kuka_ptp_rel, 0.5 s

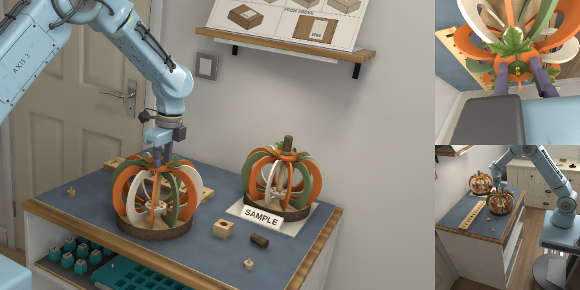R joints 9 36 -5 95 -11 57 58, 586 -112 192, 0 0 -100, -100 -2 0, 35. Torso joints 591. Base. Camera -264 -664 610, 85 41 -34, 47 -87 12

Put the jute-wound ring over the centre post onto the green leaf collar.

PTP_REL {A1 -2.40, A2 -2.64, A3 -0.55, A4 -2.96, A5 -2.26, A6 6.74, A7 0.14}
